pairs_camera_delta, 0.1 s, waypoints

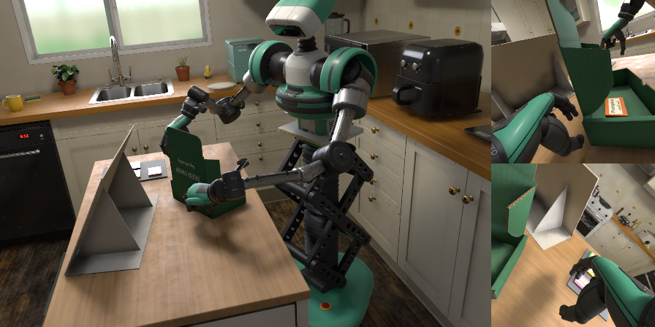R -249 -44 1570, 7 93 37, -92 21 -33, 59, tips 15 10 124, 24 84 125, 6 84 125, -10 40 66, -22 39 59. L -130 133 1272, -6 64 77, 90 36 -24, 34, tips 15 -22 124, 23 -71 125, 7 -71 125, -10 -40 66, -21 -39 60. Base. Camera 1516, -8 -92 -39

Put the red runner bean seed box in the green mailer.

R: position x=-75 y=+4 z=+20 rotation rx=+0.2 ry=+1.0 rz=+0.8 grip=-1 thumb thumb_x=+0 thumb_y=+0 thumb_z=+0 index index_x=+0 index_y=+1 index_z=+0 middle middle_x=+0 middle_y=+0 middle_z=+0 ring ring_x=+0 ring_y=+0 ring_z=-1 little little_x=+0 little_y=+0 little_z=+0 | L: position x=+0 y=+0 z=+0 rotation rx=-0.1 ry=-0.2 rz=-0.3 grip=-1 thumb thumb_x=+0 thumb_y=+0 thumb_z=+0 index index_x=+0 index_y=+0 index_z=+0 middle middle_x=+0 middle_y=+1 middle_z=+0 ring ring_x=+0 ring_y=+0 ring_z=+0 little little_x=+0 little_y=+0 little_z=+0 | base forward=+0 left=+0 turn_left=+0.0
